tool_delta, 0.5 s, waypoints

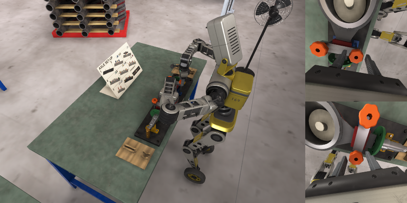R 229 947 1077, 0 100 0, -3 0 100, 56. L 111 946 834, 1 100 0, 89 -1 -45, 56. Base. Camera 1933, 0 74 68, 100 -1 0

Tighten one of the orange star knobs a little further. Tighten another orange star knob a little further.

R474518446500500500540 L498511455500500500540 B500500500
